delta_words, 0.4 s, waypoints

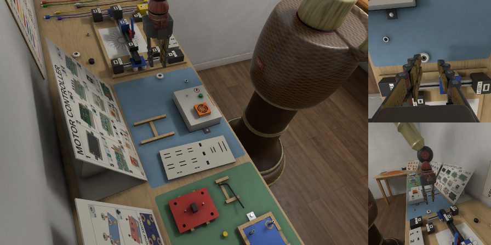R -36 653 748, 0 100 -1, -93 0 -36, 32. Base. Camera 755, 8 81 58, 99 -10 0

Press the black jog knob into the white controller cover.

R right 2 up 2 tipaway 0 B514463500
